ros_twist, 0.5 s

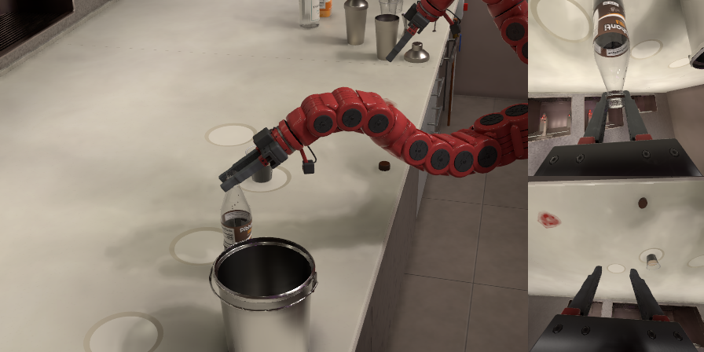R 654 271 303, 45 36 -82, -63 78 0, 52. L 370 897 245, 29 79 -55, -94 34 0, 26. Camera -904 1439 1028, 78 -39 -49, -47 -88 -5

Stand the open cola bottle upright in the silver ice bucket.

right_twist: {linear: {x: 0.000, y: 0.000, z: 0.000}, angular: {x: 0.00, y: 0.00, z: 0.00}}
right_gripper: {position: 0.052}
left_twist: {linear: {x: -0.049, y: -0.004, z: 0.123}, angular: {x: 0.02, y: 0.01, z: 0.11}}
left_gripper: {position: 0.023}
